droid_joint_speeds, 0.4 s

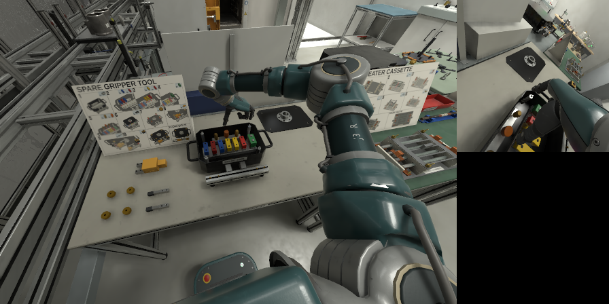R joints 99 32 -109 84 72 -102 134, 608 -212 987, 2 -1 -100, 10 -99 1, 96, tips 15 -12 123, 24 102 126, 6 106 126, -10 40 66, -22 39 59. Torso joints 709. Base. Head -17 52. Camera 126 -25 1423, 59 -18 -79, -29 -96 0

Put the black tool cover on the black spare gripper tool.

[0.01, 0.04, -0.01, 0.01, -0.03, 0.03, -0.07, 0.03, 0.000, 0.027, 0.006, -0.001, -0.016, 0.004, 0.000, -0.012, 0.000, 0.000, 0.000, 0.000, 0.000, 0.000, 0.000, 0.000, 0.000, 0.000, 0.000, 0.00, 0.00]
